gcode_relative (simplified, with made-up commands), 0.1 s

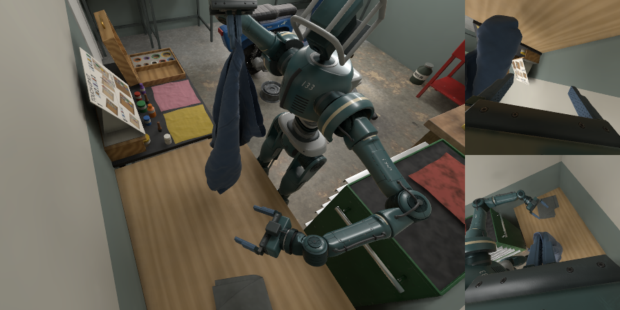R 419 55 1515, 13 66 -74, 98 -19 1, 4. L 481 373 1107, 52 -74 -42, 82 57 -1, 110. Base. Camera 673 569 1818, -29 -52 -80, -91 40 7

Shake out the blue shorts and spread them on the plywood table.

T1 G91 G1 X0.0 Y0.0 Z0.0 A0.0 B0.0 C0.0 S6.3
